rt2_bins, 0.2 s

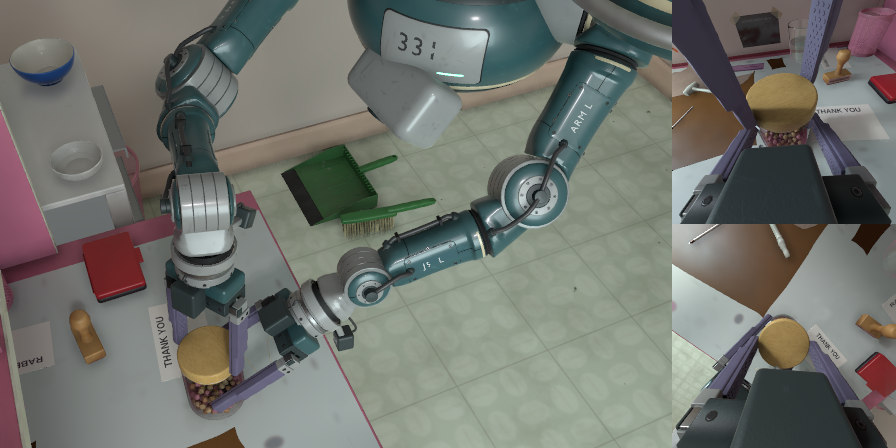R 448 -157 107, 13 -3 -99, -16 -99 0, 73. L 448 -155 51, 57 -65 -50, -75 -66 0, 73. Camera 863 155 869, -64 -23 -73, -36 93 2

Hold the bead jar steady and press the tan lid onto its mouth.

0 128 128 122 128 128 128 53 128 128 128 128 128 128 53
